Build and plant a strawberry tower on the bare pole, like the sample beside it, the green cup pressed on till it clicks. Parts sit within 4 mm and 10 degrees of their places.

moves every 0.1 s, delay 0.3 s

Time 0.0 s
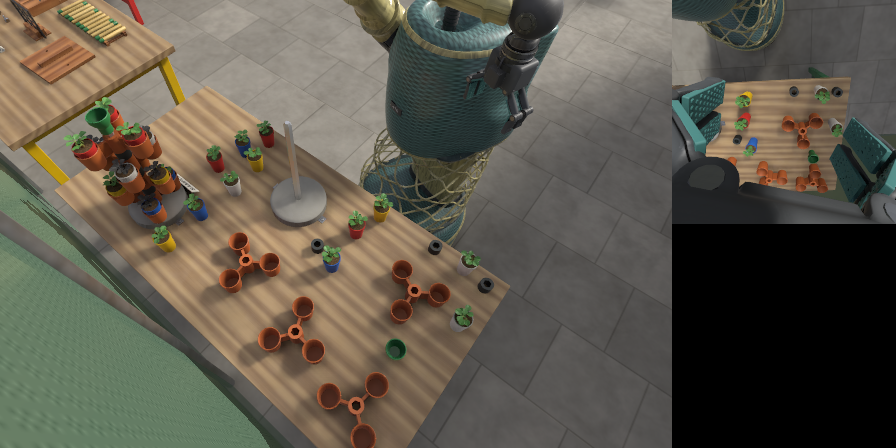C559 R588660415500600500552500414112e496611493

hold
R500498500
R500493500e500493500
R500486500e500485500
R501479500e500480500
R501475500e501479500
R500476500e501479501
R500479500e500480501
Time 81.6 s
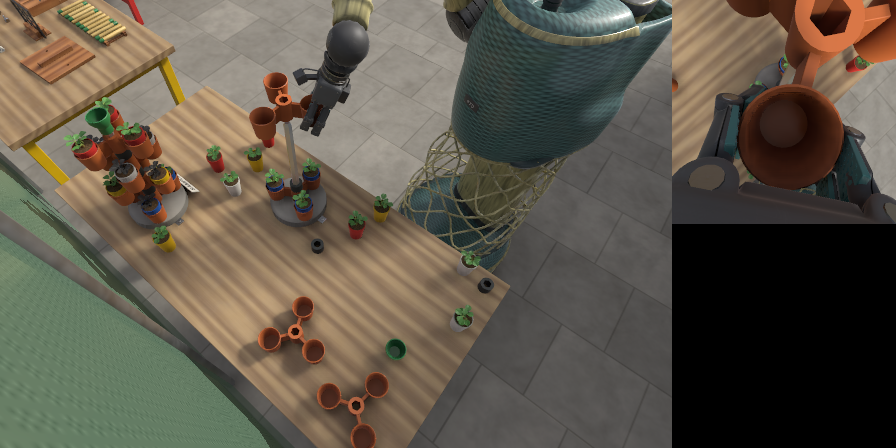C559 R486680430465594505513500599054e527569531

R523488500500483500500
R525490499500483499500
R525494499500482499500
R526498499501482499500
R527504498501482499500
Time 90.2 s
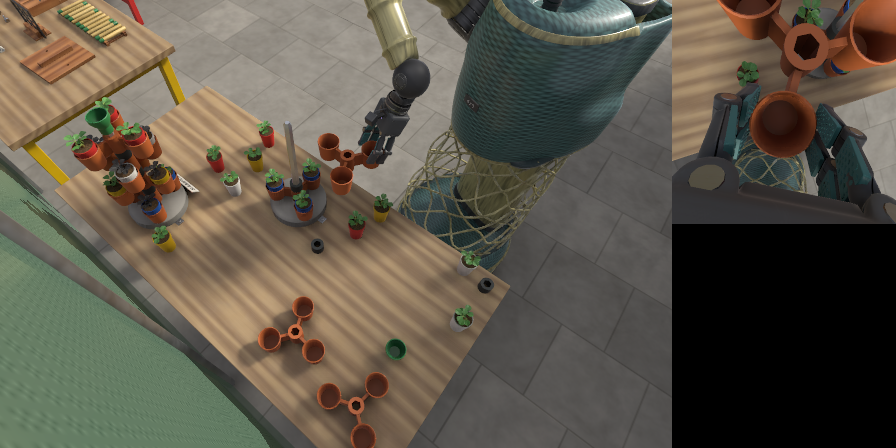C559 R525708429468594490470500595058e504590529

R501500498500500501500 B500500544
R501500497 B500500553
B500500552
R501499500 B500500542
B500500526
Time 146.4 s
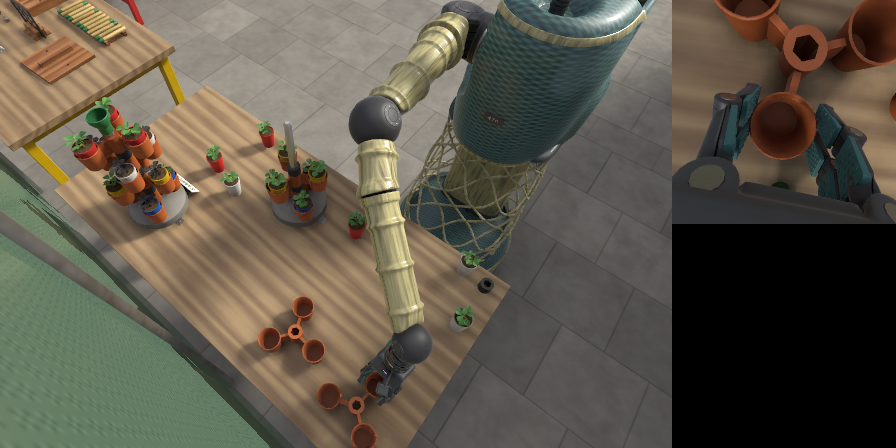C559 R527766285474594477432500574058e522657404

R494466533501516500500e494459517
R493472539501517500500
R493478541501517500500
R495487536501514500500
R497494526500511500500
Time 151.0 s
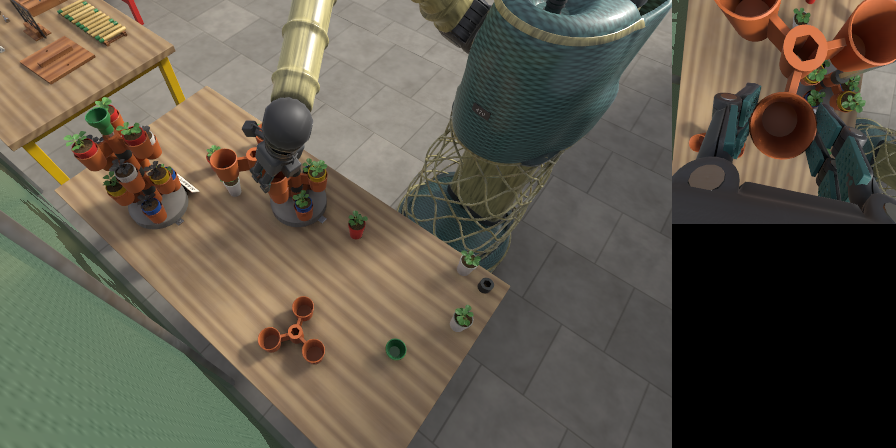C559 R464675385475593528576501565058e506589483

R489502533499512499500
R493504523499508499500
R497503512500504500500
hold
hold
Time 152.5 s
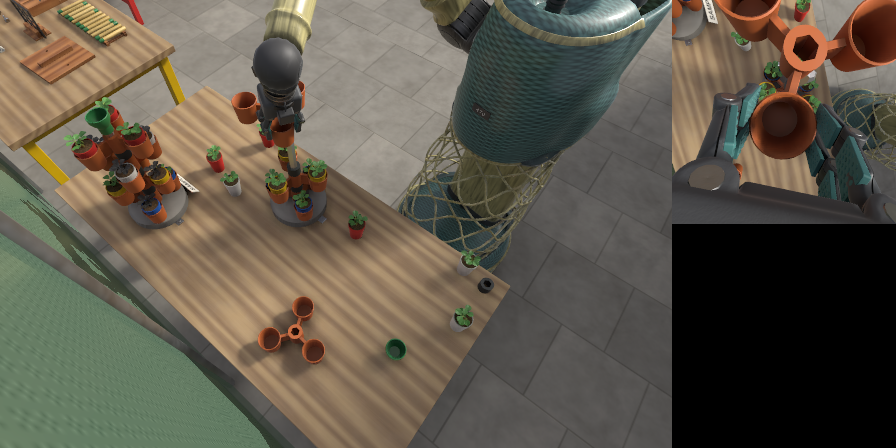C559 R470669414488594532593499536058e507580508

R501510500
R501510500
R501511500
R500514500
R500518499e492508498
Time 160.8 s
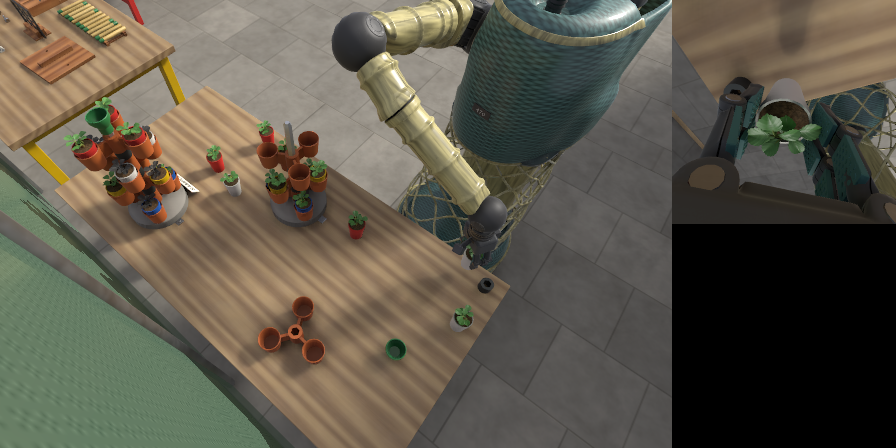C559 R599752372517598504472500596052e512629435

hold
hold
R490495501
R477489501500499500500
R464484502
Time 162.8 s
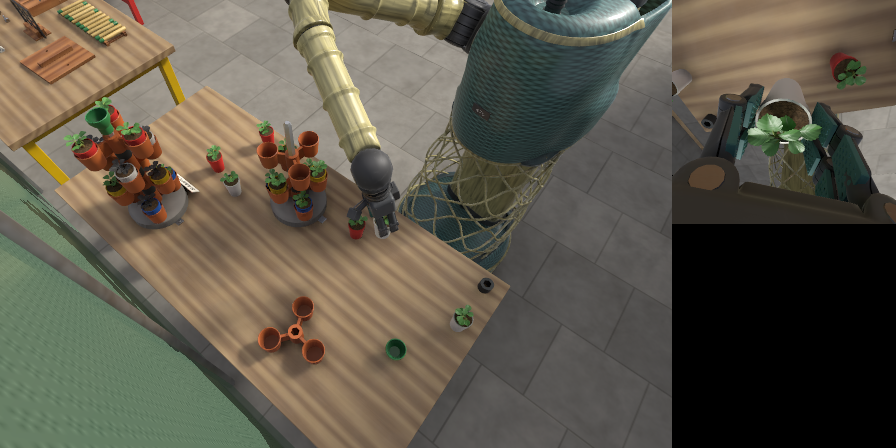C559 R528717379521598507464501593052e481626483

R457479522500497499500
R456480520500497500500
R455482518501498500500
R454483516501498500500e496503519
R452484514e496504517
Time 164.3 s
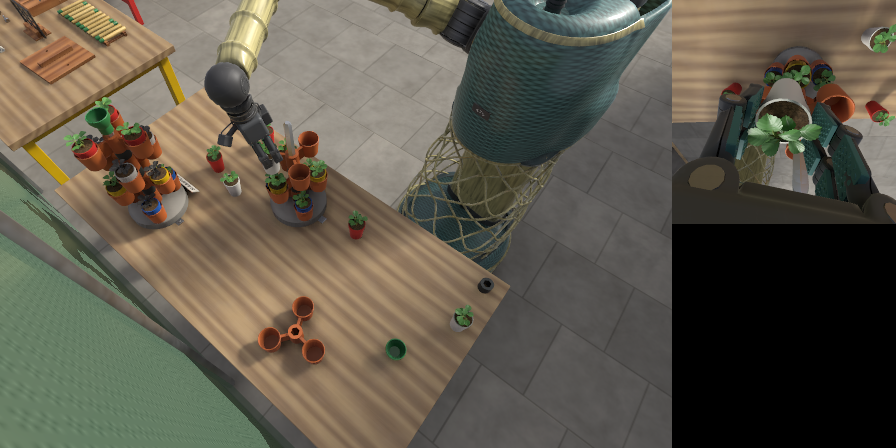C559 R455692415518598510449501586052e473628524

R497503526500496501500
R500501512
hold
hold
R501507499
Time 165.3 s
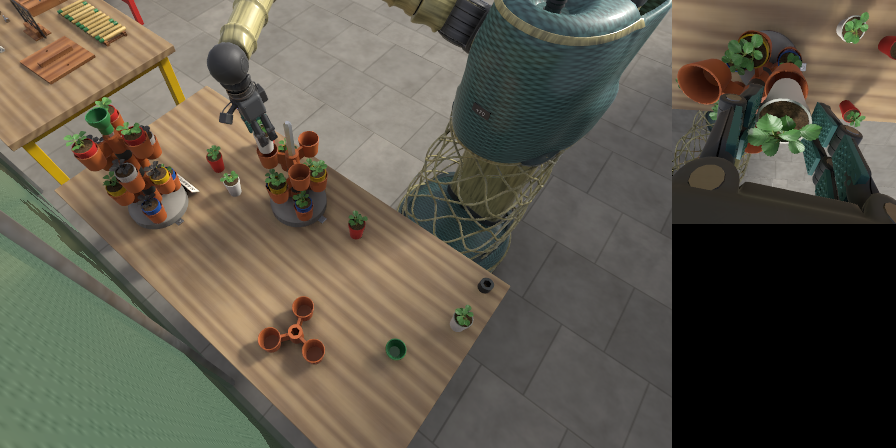C559 R450698435514598510441500580052e473633545

R500519499
R500514500
R501507500
R501501500500500501511
hold
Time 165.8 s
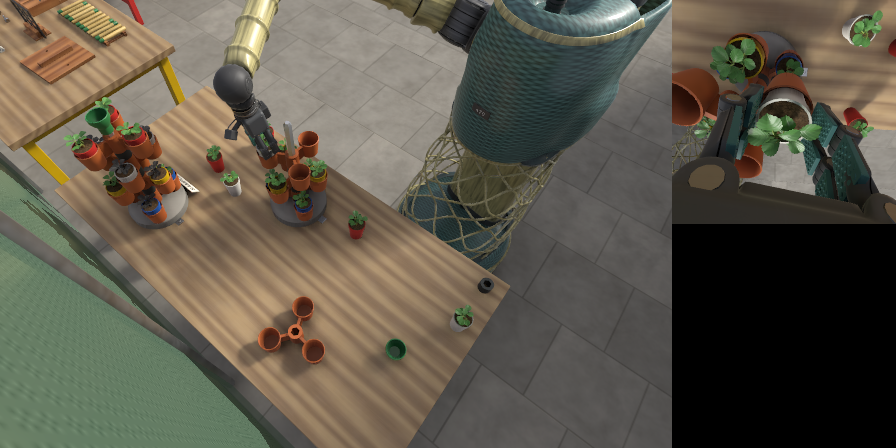C559 R450711435515598511441500580052e472637544

hold
hold
hold
hold
hold
hold
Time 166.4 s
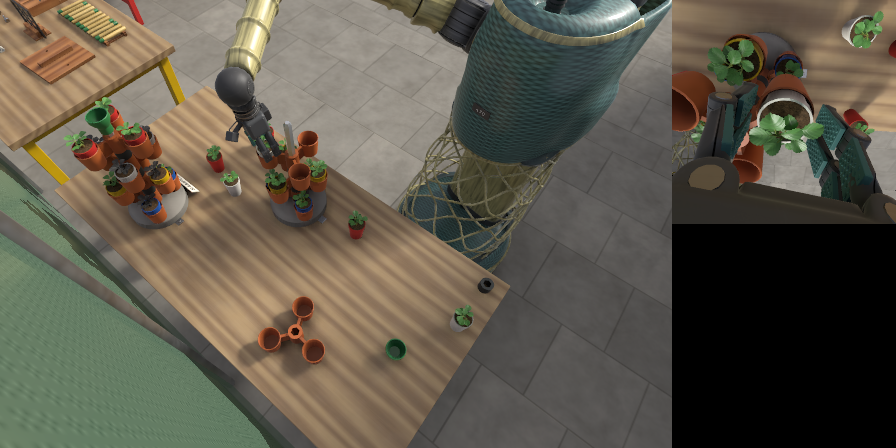C559 R450712435514598511441499580063e472637544

R501500500
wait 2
R501487500
R502474499499500499500e502495503
R505467494498499500500
R508467487498496502500
R515471475498491504500
R523477464497488505500
R529485459495487505500
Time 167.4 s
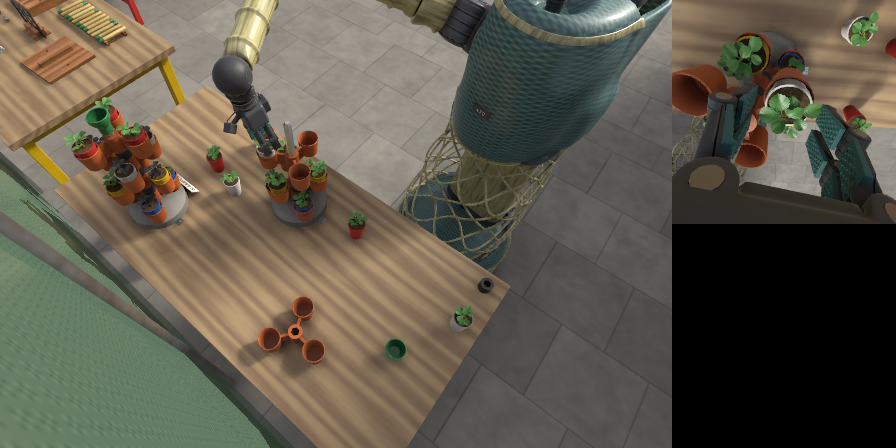C559 R451703434514599509440501580063e472635545

R533493459494488506500e501492476
R536502461493490506500e500497477
R539509463493491505500e500498478
R541513465494492504500e500498477
R541515466493494504500e500499476
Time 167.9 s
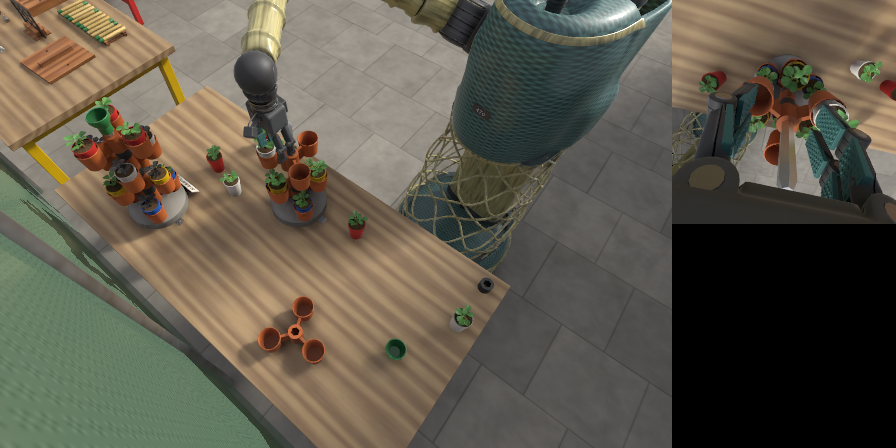C559 R464692415503600504425500566063e474627533

R541517467493494504500e500500476
R541519468493494504500e501501474
R541521469493495503500e501502473
R542521471493495503500e501504472
R543521472493494503500
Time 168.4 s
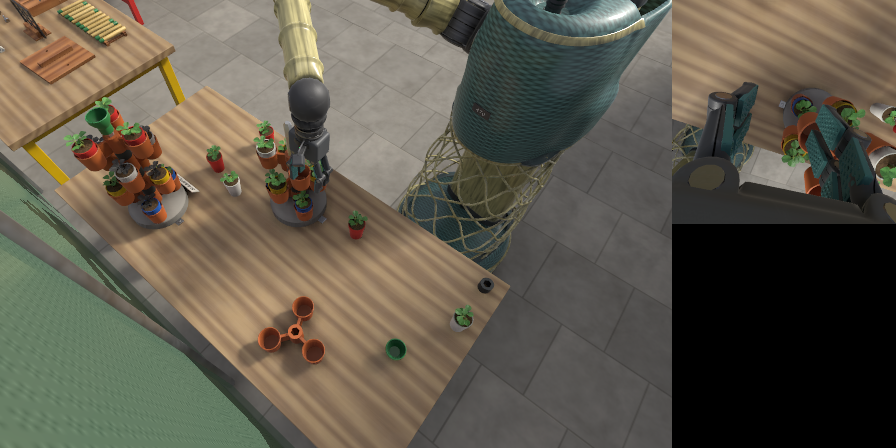C559 R486699396494600492416500554063e474626519

R543522473493494503500
R544522474492494503500
R544523476492493503500
R545524479492492503500
R546525482492492503500e504511470
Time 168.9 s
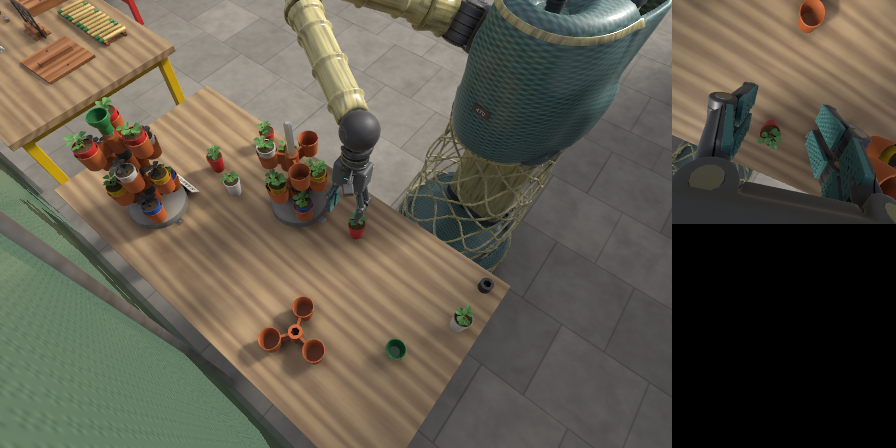C559 R509710380489597479411500545063e476627503

R546525485491492503500
R547526488491492502500
R548525490492492502500
R549525491492493502500
R549524492492494501500
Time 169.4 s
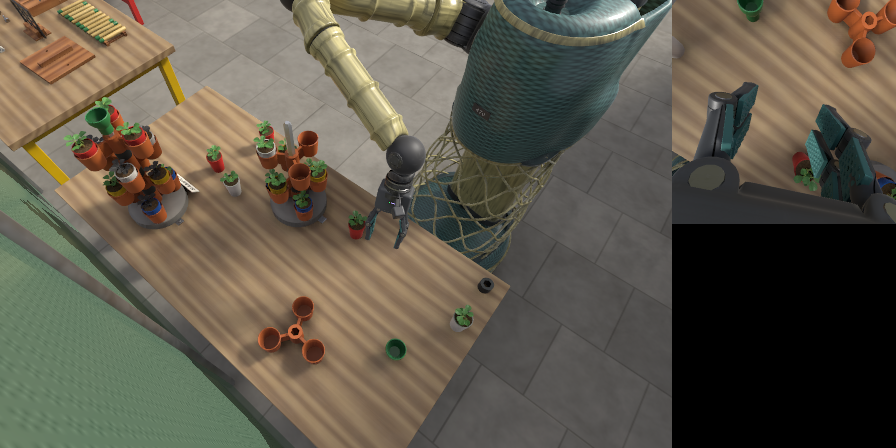C559 R535724369488592463405500531063e479630485

R549523493493495501500e508525466
R549523494493495501500
R549523493492495501500
R550522494493495501500
R550522495493495501500
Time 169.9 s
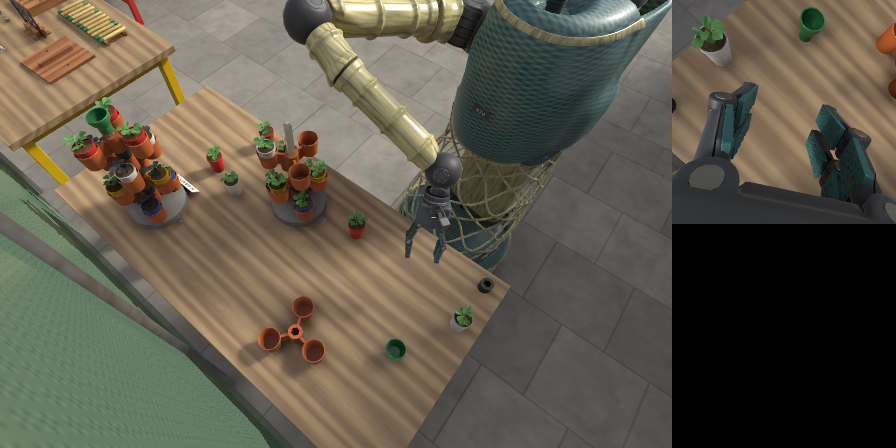C559 R561737364490585449402500519063e484640466

R549522494492495500500
R549522494493495500500
R548522495493496501500
R546520496493496501500
R537516497495497500500
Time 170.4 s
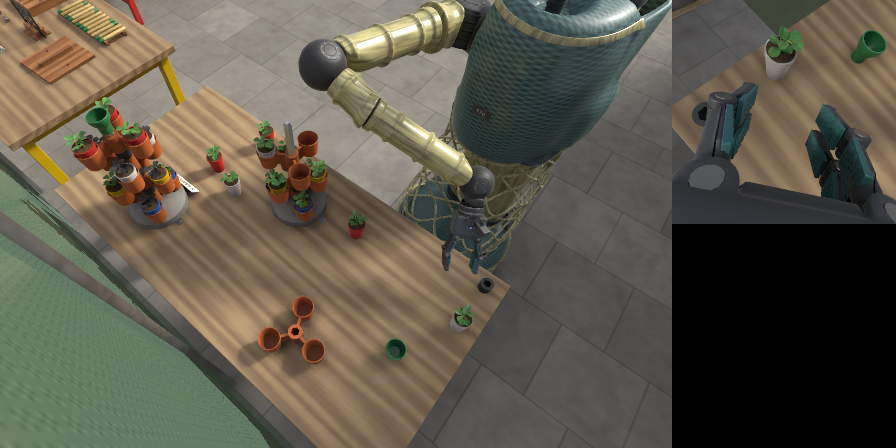C559 R589749361494577437400500510063e493656446

R525511498496498500500
R513506499
R505502500
hold
hold
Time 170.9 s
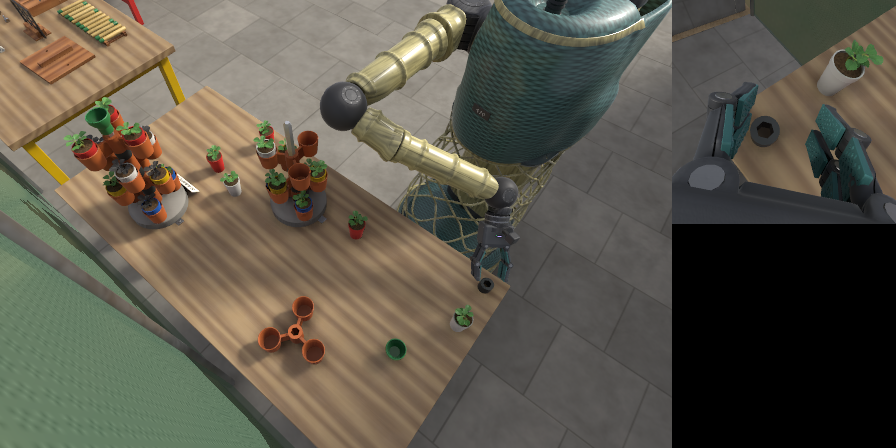C559 R611759359498570429400500503063e505672430

hold
hold
R499500500
hold
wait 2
R503510499
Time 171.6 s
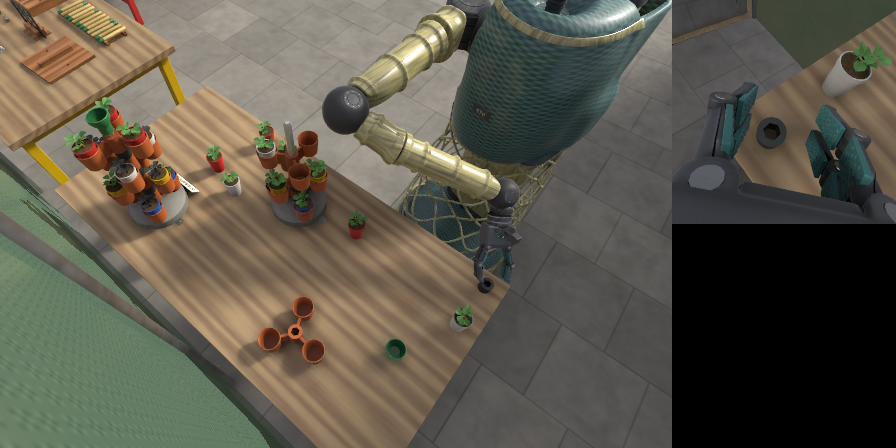C559 R612760359498570428400500503063e506673429

R505520498
R504525498
R501525500
R501521501
R500515500
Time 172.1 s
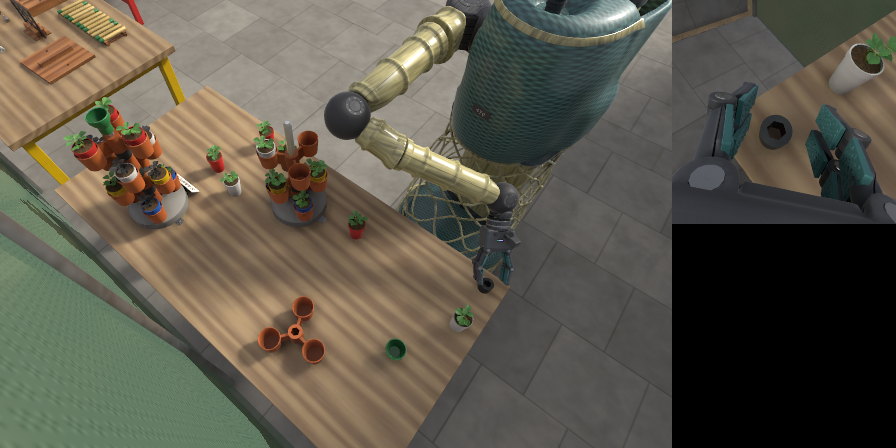C559 R613765358498570428400500503063e507676428

R500508500
hold
hold
R501500500500500500460
R501500500500500500460
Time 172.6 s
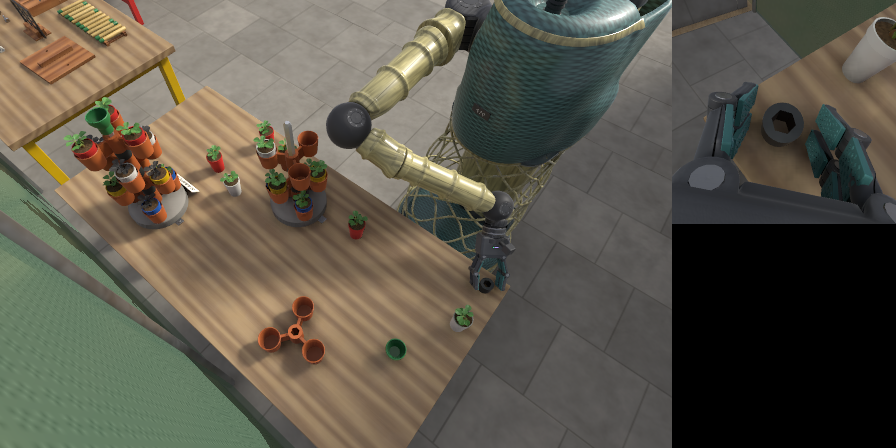C559 R613774358498570428400500503063e508684428

R500500500500500500460
R500499500500500500460
R500500500500500500490
R500500500500500500490
R500500500500500500490
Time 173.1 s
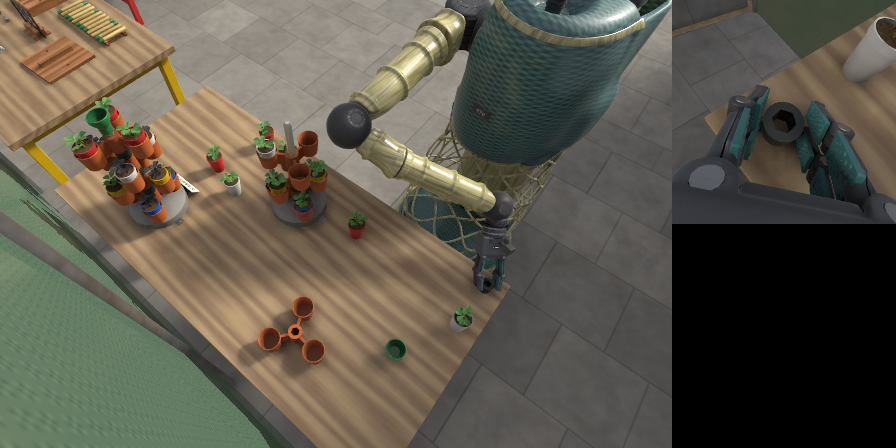C559 R613774358498570428400500503041e508684428

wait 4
R499488501
R497476502
R489469506500503500500
R479468510500506500500e485474513
R472468514501507500500
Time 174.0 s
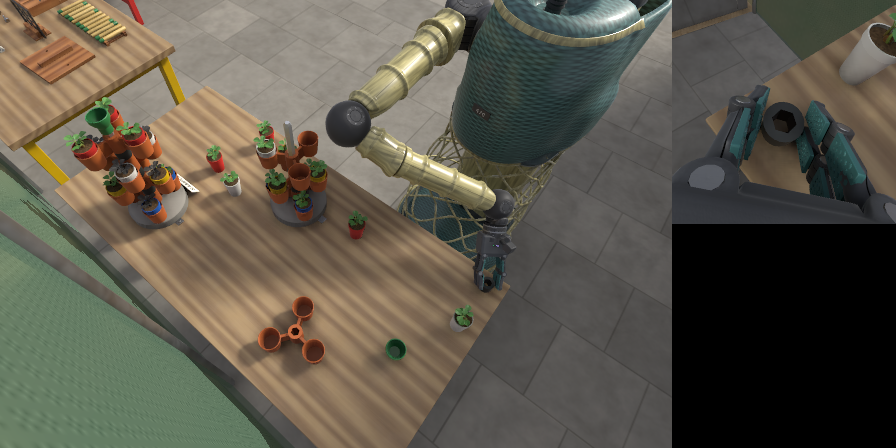C559 R613770359498570428400500503041e508683428

R468470516501508500500
R465471518501509500500
R462469519501510500500
R461469520501510500500
R461470520501511500500
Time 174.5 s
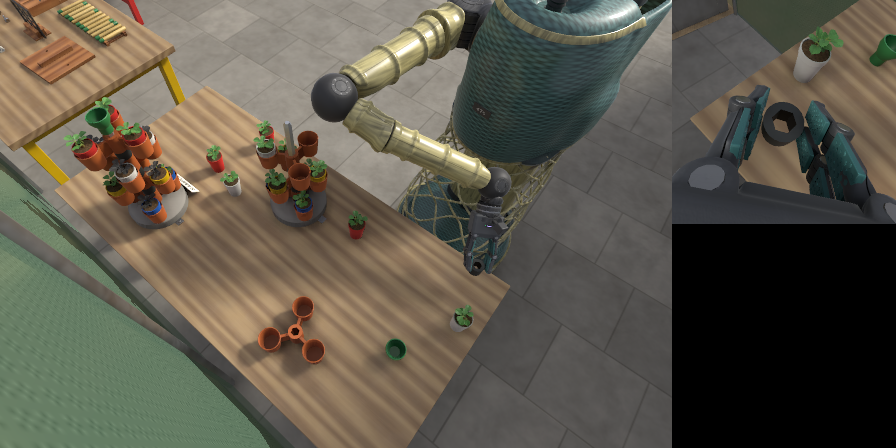C559 R599753365490570430401501515041e499669437

R460470520501512500500
R460470520501512500500
R460470520501512500500
R460470520501513500500
R460471520501514500500
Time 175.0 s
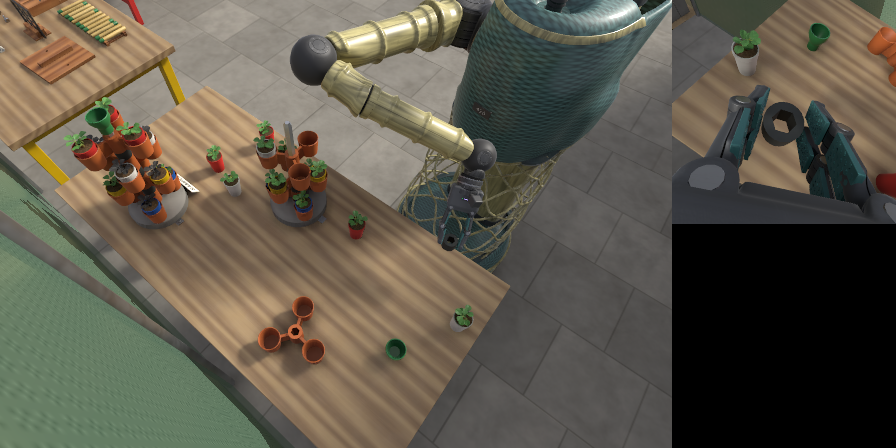C559 R577736377477572434406501534041e486656455

R460471520501514500500
R459471520502514500500
R459470521502515500500
R460472521501514500500
R459473521500513500500
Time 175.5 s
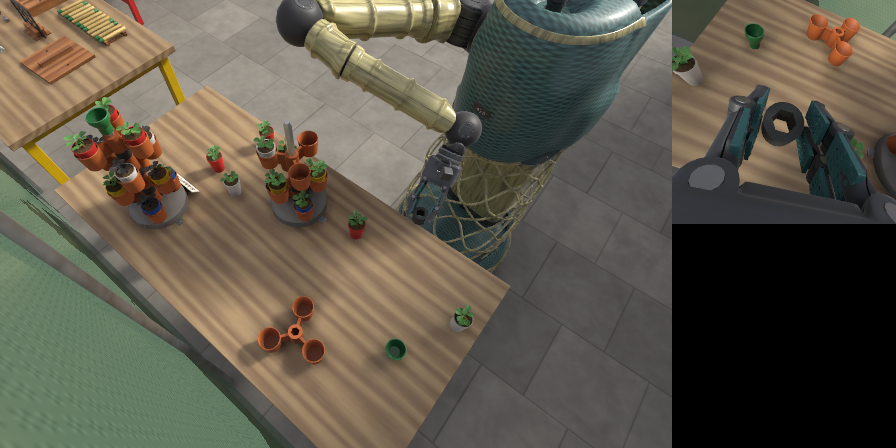C559 R555720388462573443417501556041e478644476

R458473522500512500500
R458473523500511501500
R458475523500510501500
R459476523500509501500
R460476525499508502500e499498550
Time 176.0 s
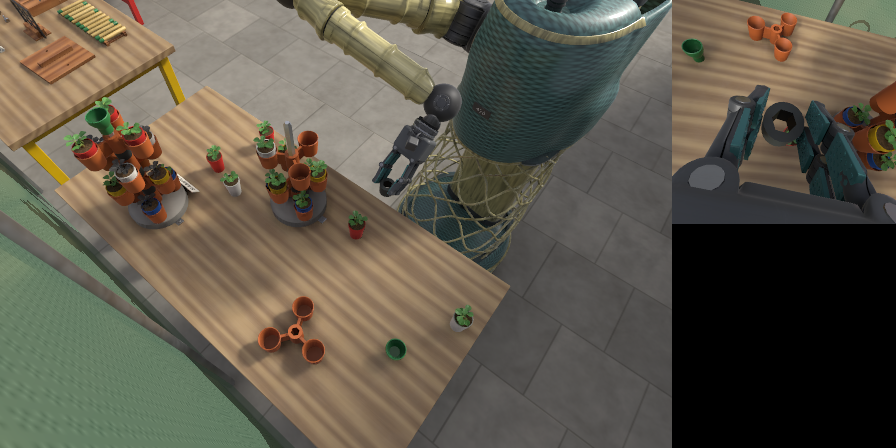C559 R532704400450573454433501574041e473634501

R461476528499507502500e501501551
R463475531499507502500e503500552
R466475533499507501500e505501552
R468476534500507501500
R469476535500507502500
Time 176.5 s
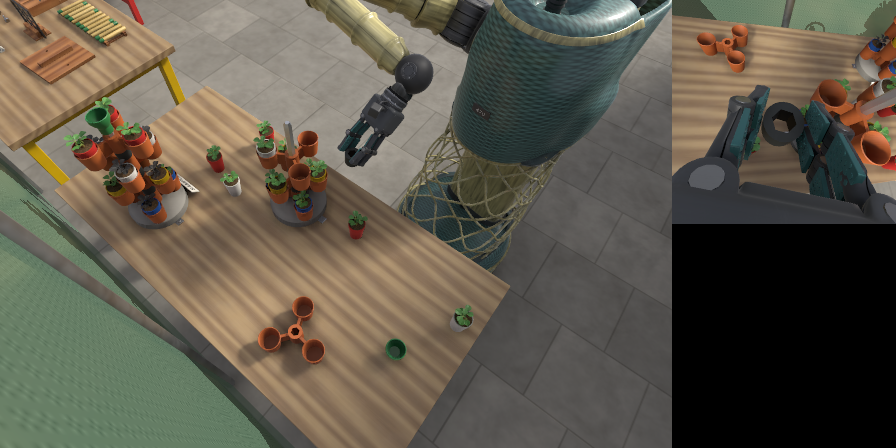C559 R510691414442572462445501584041e472632529

R470476535500507502500
R473477534500506501500
R479482527500505501500
R486488519500504501500
R493494509
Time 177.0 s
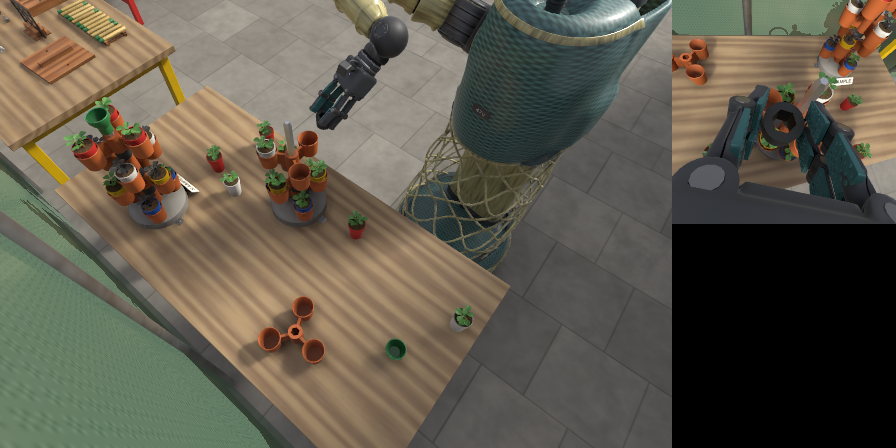C559 R492677433436570468456501590041e476633558

hold
hold
hold
hold
hold
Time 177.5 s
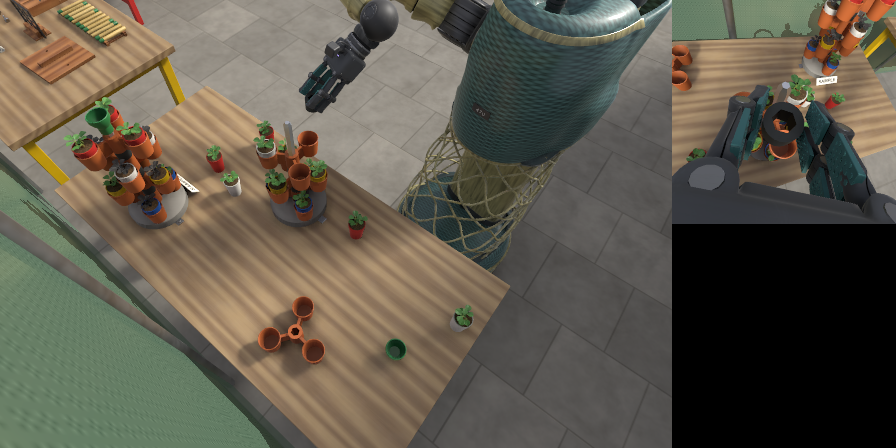C559 R486673441434570471460500592041e479635569

hold
R501499499
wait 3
R490501495e497506499
R479502490
R472503488
R471503487
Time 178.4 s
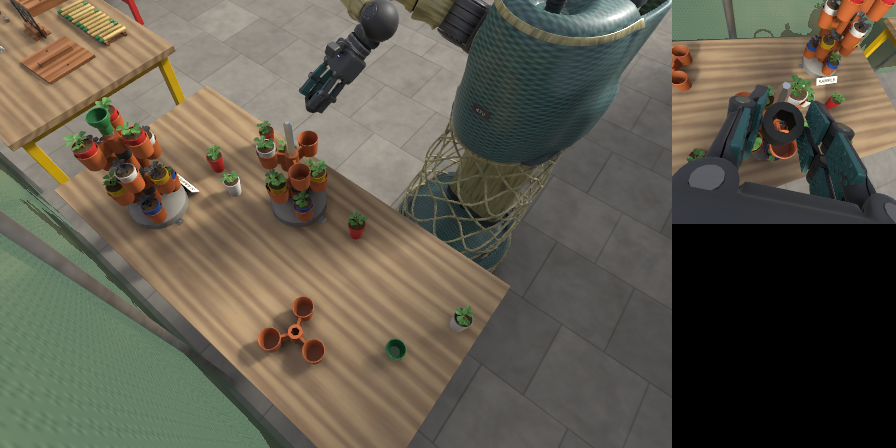C559 R486673440434569471460500592041e479634569

R475504489
R481506491
R489508495
R496510498
R500510499
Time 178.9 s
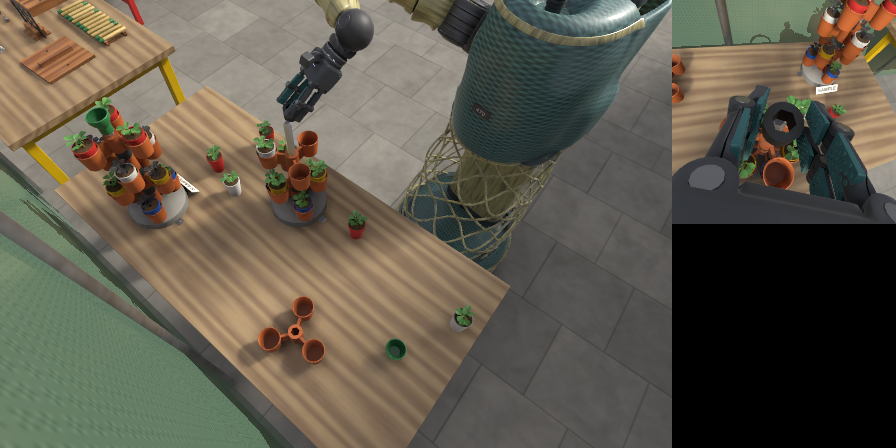C559 R472675434434570472460500592041e477637567

R501511499
R500515500
R500521500
R501532500e496514497
R501542499e494519496
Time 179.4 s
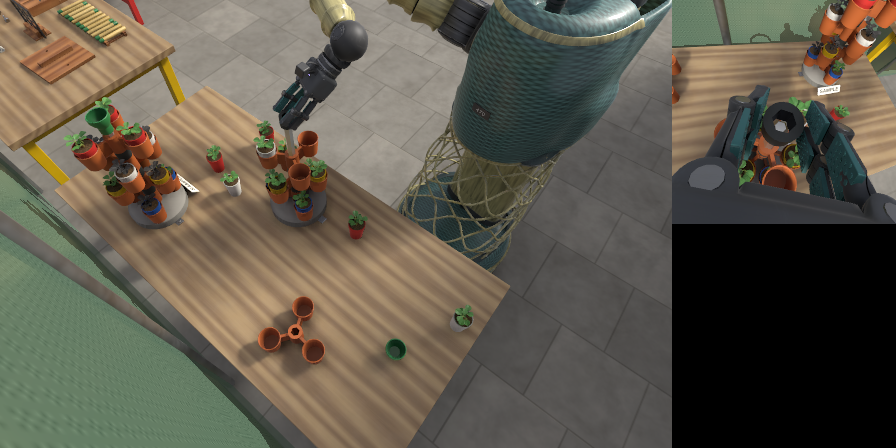C559 R470681433434569471460500592041e476640566

R500544499e494520496
R500540500500500500500
R501530500
R501520499
R501510500
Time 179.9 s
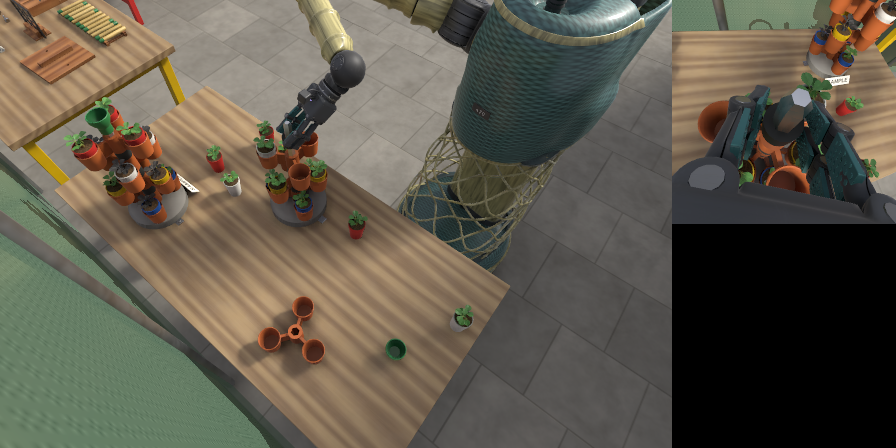C559 R469701433434569471460500592041e474647564

R501502500500500500512
hold
hold
hold
R500500500
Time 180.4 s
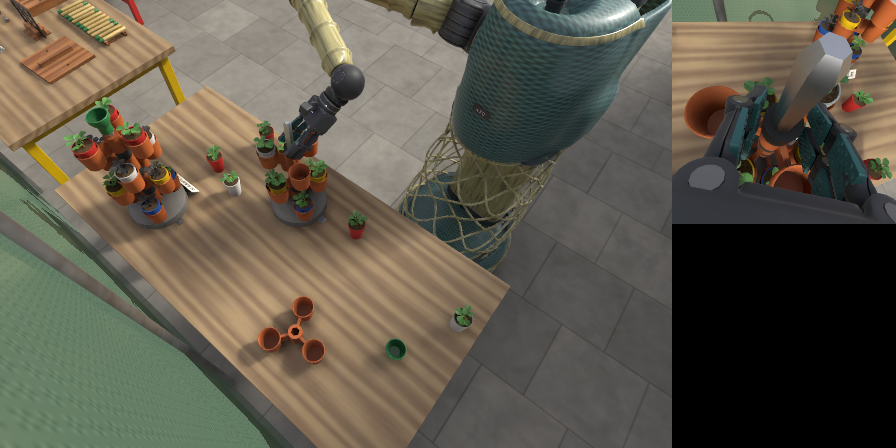C559 R470709433434570471460500592052e473651563

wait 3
R510494503
R520488507
R528485510501501499500
R534486510502503496500
R541490504503504492500
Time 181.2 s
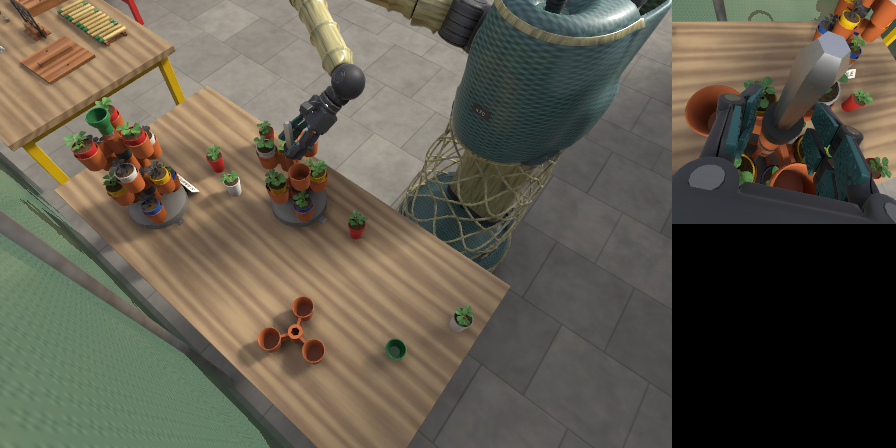C559 R471708433434570471460500592054e473651564

R546495497504504490521
R547499485505500490500e493486461
R544502474505495490500
R541505466504492491500
R539505463503490492500
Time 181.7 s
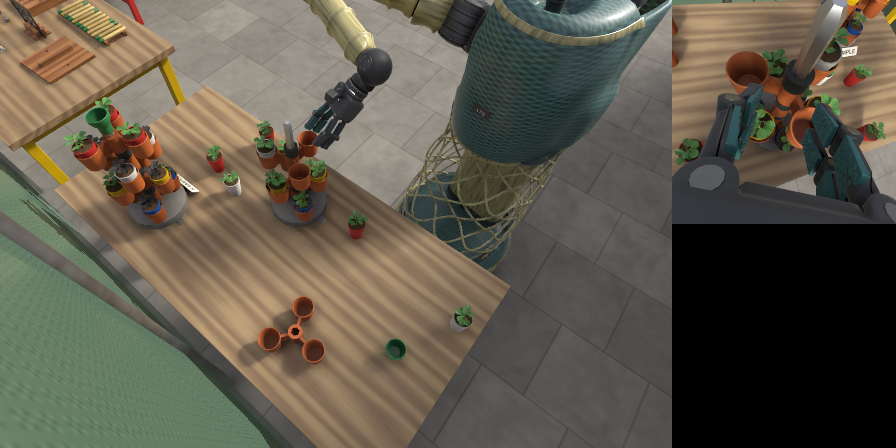C559 R491702437440577477465500594060e473643557

R538505462503489493500e497495451
R537506461503489493500e498499450
R536508461503489493500e500500451
R536508461504489494500e502500450
R536508461504489494500e504501450
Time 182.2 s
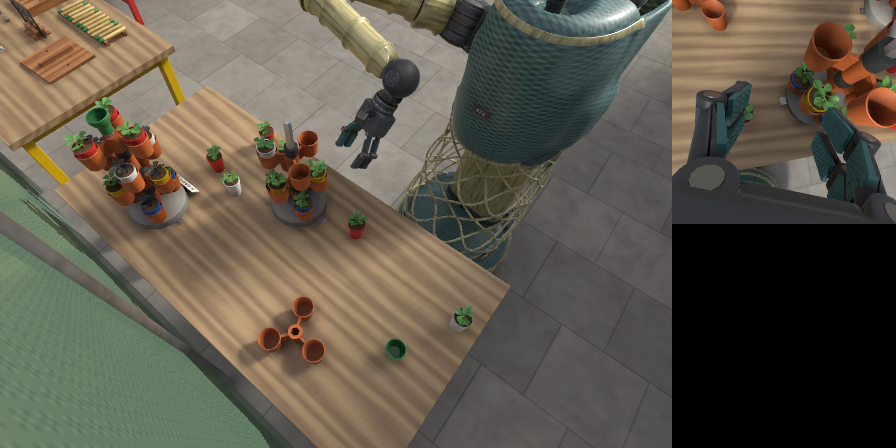C559 R514704420455586476451499587074e470637531

R536509461503488494500e506504451
R535510462504488495500e507506451
R535511462504489495500e509508450
R534512461504489495500
R533514462504489495500
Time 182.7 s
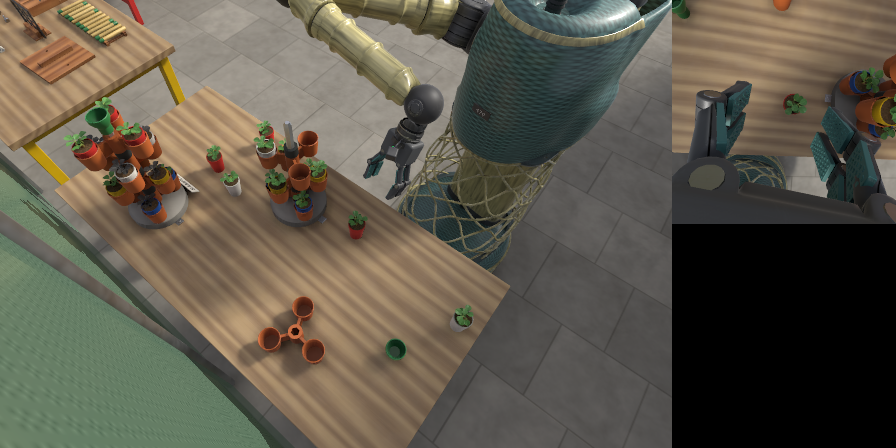C559 R533708399471592475434499575074e472637503

R532517462504489496500
R531519462504490496500e515516454
R530521462504490496500e516521455
R529522462504491496500e518521456
R527523462505491497500e520520457
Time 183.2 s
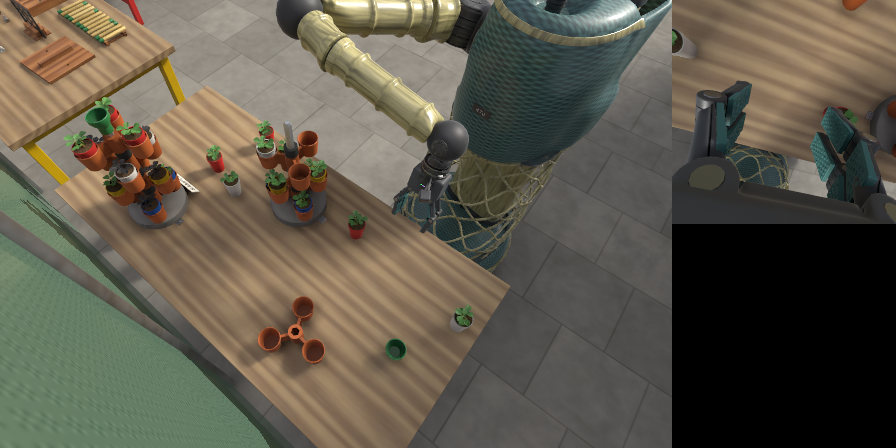C559 R552716378483596479420499560074e479641475

R527524462505491497500
R527525463504492497500
R526525463504492498500
R526525463504491498500
R526526462505492498500e530525463
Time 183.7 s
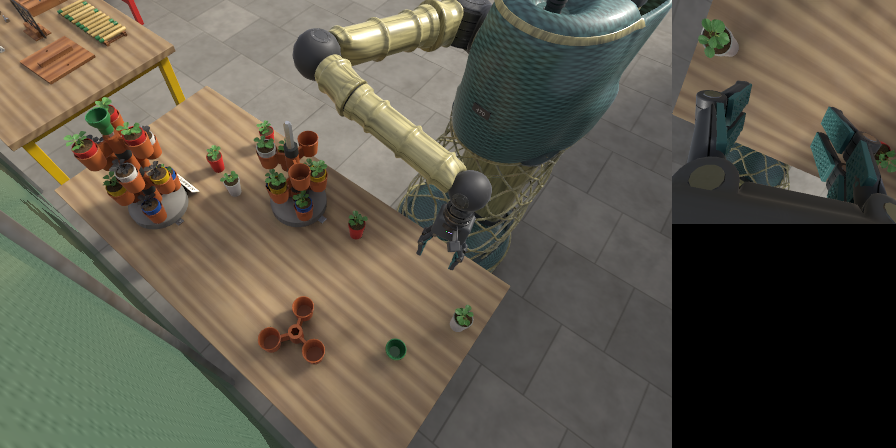C559 R568728357493599487411499545074e490652451

R524525464505492498500
R522524467504493498500
R517519473502495499500
R512514481502496499500
R506507490
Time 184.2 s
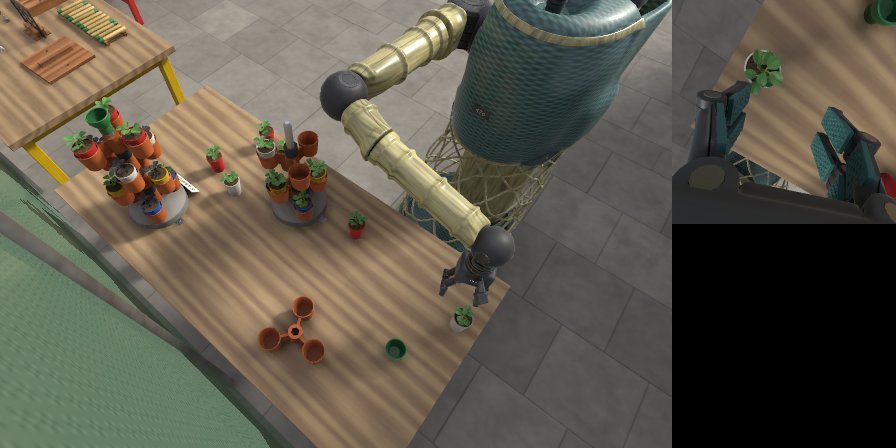C559 R583742337498600497405499530074e506664429

hold
hold
hold
hold
hold
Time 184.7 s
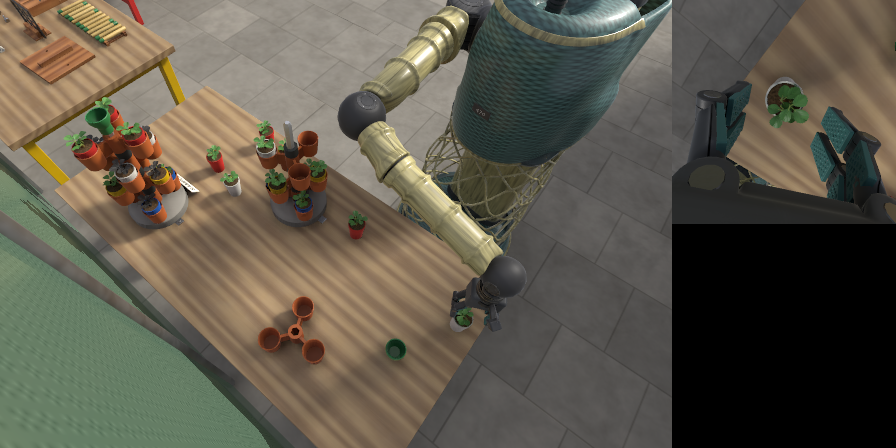C559 R589748328500600501403500524074e515670421

R500511501
R500523502499499500500
R501528501
R500527501
R500522500
R500517500
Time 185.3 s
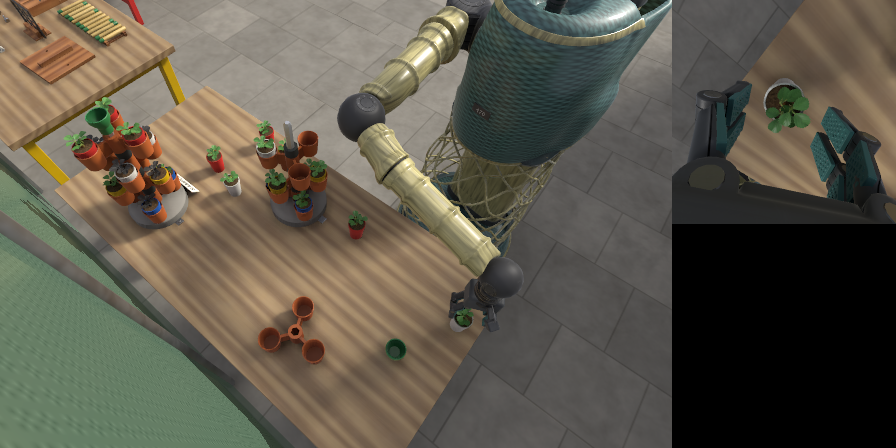C559 R589753328500600500403500524074e515672421

R500510500
hold
hold
R500499500500500501477
hold
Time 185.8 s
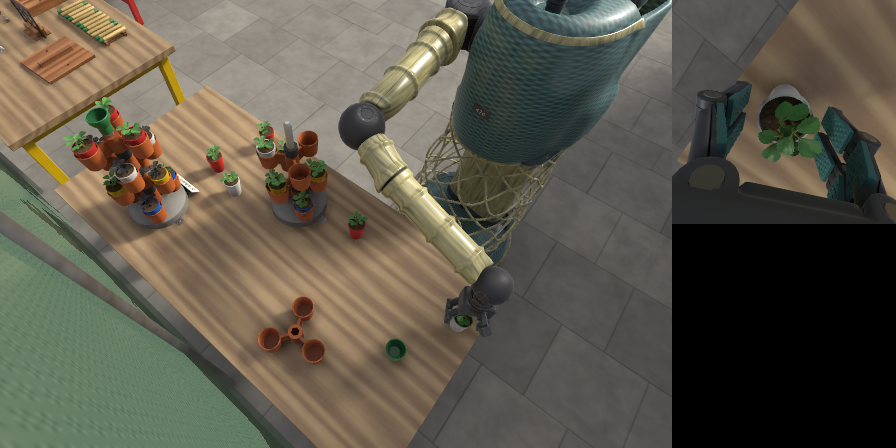C559 R589764328500600500403500523074e516678421

hold
hold
hold
hold
R500498501
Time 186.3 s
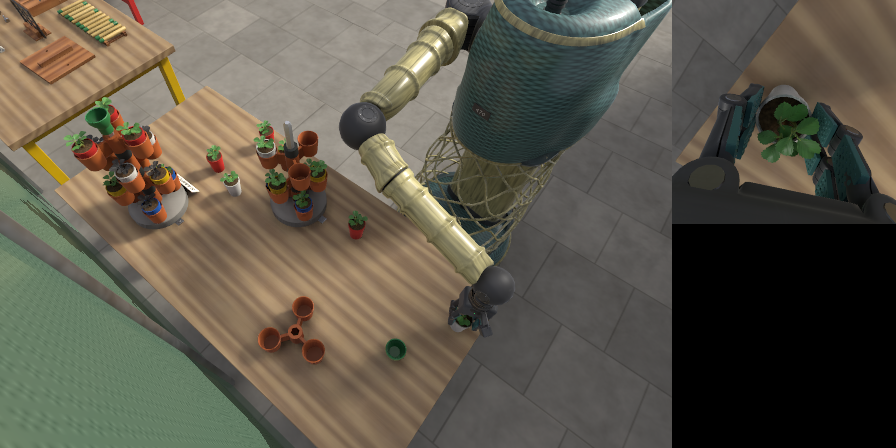C559 R589764328499600500403500523052e516677421

R500491501
R500483500
R501476500
R501473500e497488503
R500474500e497489503
R500479500
R500488500
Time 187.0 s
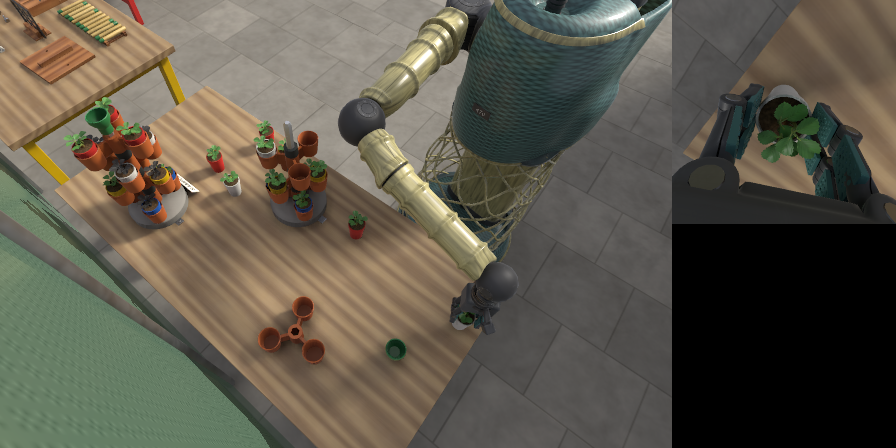C559 R589757329499600500403500523052e516674421

R501496500
hold
hold
R495499511500500499500
R489498524
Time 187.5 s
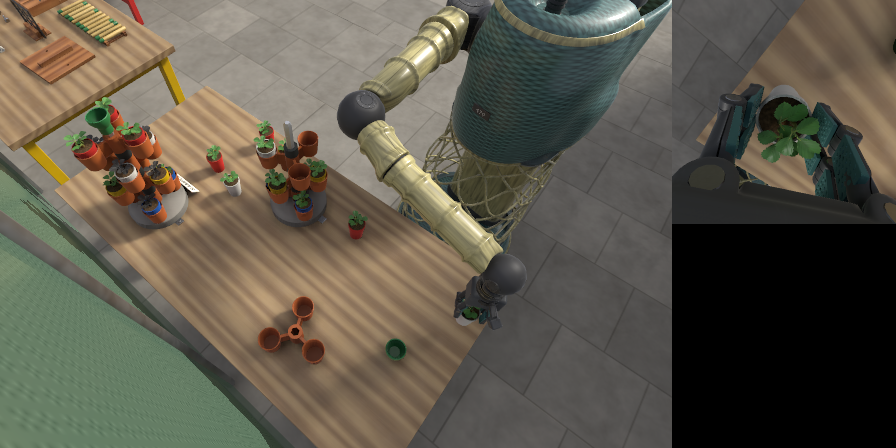C559 R589748328499600500403499523052e515670422

R482496536
R479496544500499500500
R478496548e465494536
R477496548e466495538
R476496549501499500500e468495539
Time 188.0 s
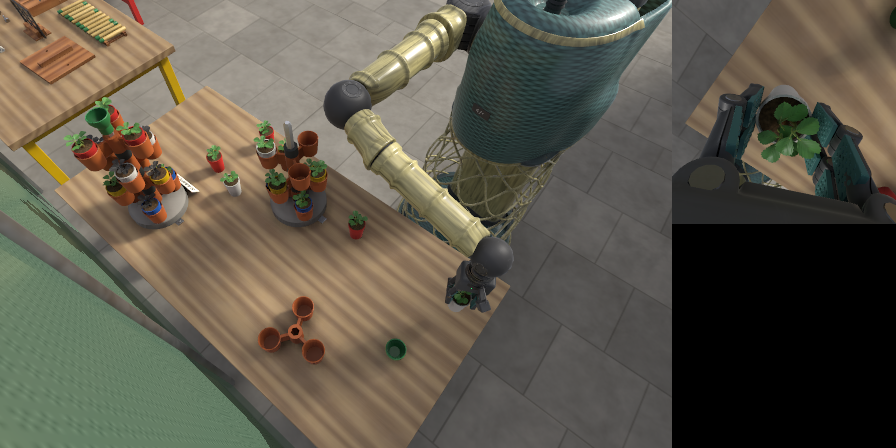C559 R583747340500600499403500523052e507668429

R477496549
R477496549501499500500
R477496549
R476496549e475496545
R476496549501499500500e476498548
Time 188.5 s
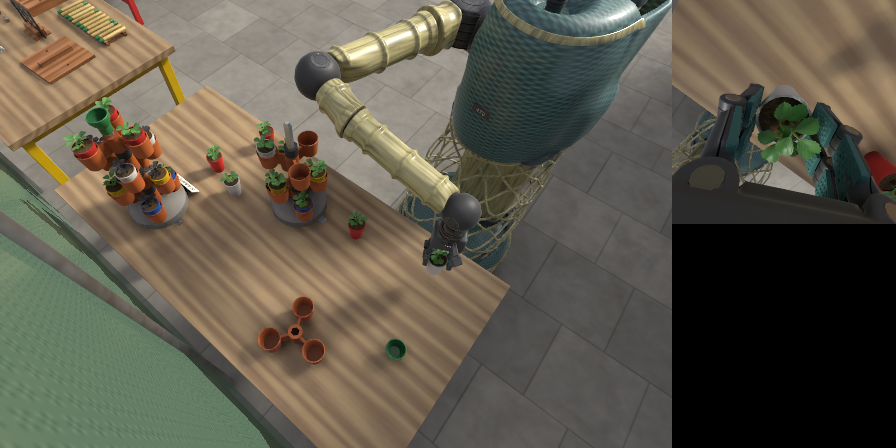C559 R570745367500600499402500522052e489664450

R477496549e478495550
R478496547501499500500e480496550
R481496539
R486498529
R493499515
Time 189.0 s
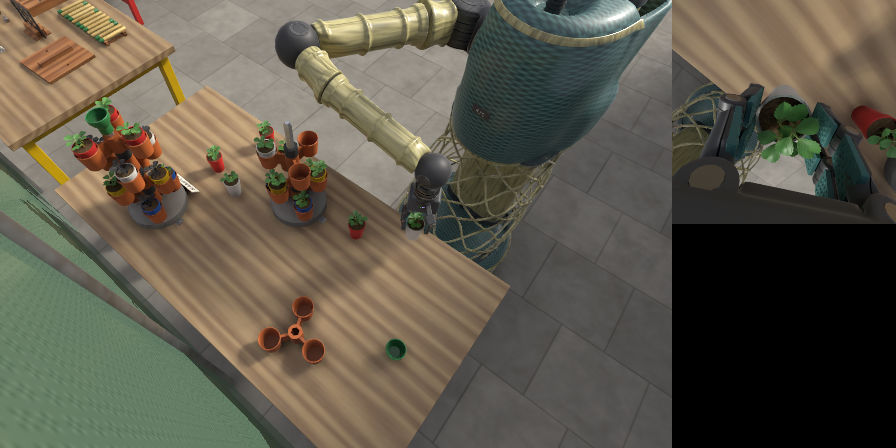C559 R557743394500600499402501520052e475661476

R498500505
hold
hold
hold
Re503487497
